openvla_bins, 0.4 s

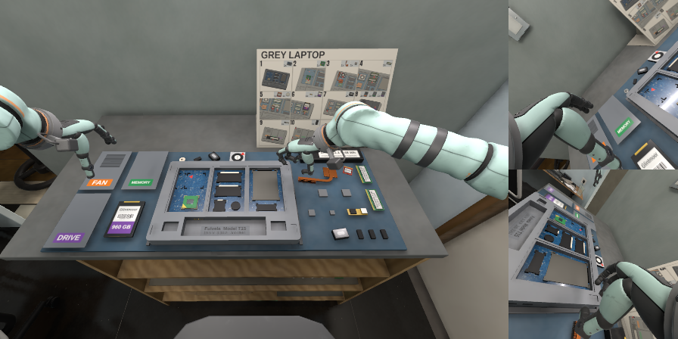R 106 -1 579, -4 70 72, -83 -42 36, 29, tips 13 11 92, 13 68 93, 5 37 61. L -333 -29 468, 0 64 77, 0 77 -64, 81, tips 13 10 103, 18 -89 104, 3 -90 105. Base. Head 0 43. Camera 527, 0 -64 -77

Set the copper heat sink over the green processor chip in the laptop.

202 125 156 123 82 77 97 128 124 127 128 131 127 128 128 130 128 128 128 128 128 128 255 128 128 128 128 128 128 128 128 128 128 128 128 128 128
